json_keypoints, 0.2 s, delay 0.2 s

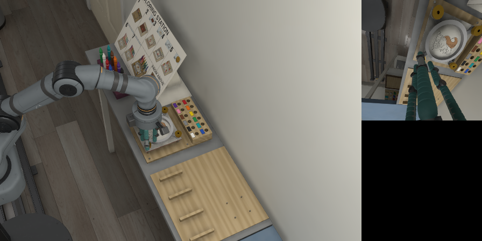R 604 -51 938, 0 0 -100, 48 88 0, 36. Base. Camera 299 -895 2295, 27 53 -81, 91 -41 4
{"arm": {"points": [603.9, -50.2, 1058.1, 590.5, -75.1, 938.2, 617.0, -26.0, 938.0]}, "base": [0.0, 0.0, 0.000]}

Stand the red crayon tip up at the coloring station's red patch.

{"arm": {"points": [605.2, -47.7, 1060.0, 591.7, -73.1, 940.3, 617.5, -23.8, 939.8]}}
